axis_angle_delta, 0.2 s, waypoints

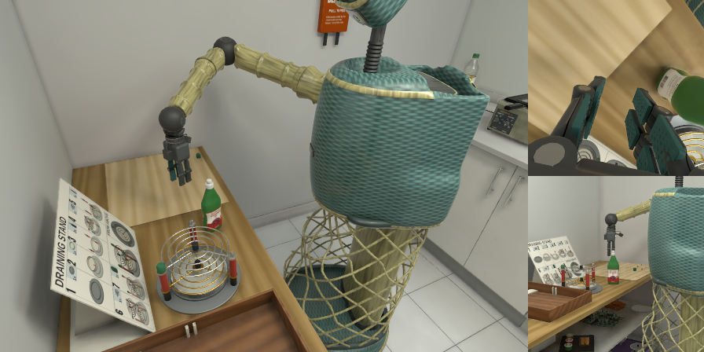R 672 -64 187, 0 1 -100, -74 68 1, 38. Base. Camera 443 948 845, -7 -84 -55, -100 7 2

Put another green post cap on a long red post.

position: 0.0 -5.4 -1.3; rotation: -0.92 0.40 -0.02 0.3
base: 0.0 0.0 0.0
